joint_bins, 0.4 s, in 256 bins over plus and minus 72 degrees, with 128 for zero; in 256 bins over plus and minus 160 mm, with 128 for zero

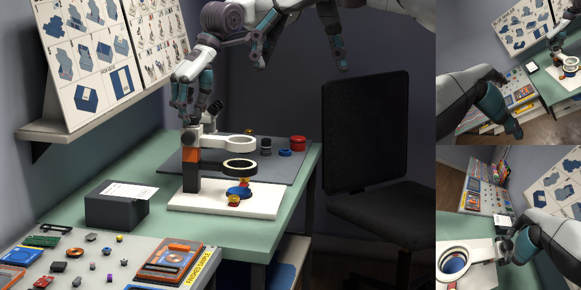R joints 129 22 -106 78 103 -43 -3, 863 77 212, 0 0 -100, 57 82 0, 13, tips 14 35 153, 29 81 154, 9 56 87. L joints 95 88 -34 123 85 -86 35, 567 445 426, 0 0 -100, -100 0 0, 119, tips 22 14 152, 30 -130 154, 6 -130 154. Torso joints 413. Base. Camera 436 1715 662, 21 -93 -30, -98 -22 1

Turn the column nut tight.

128 128 128 128 128 128 128 41 127 116 130 125 140 130 128 128 128 128 128 128 128 128 128 128 255 128 128 128 128 128 128 128 128 128 128 128 128 128
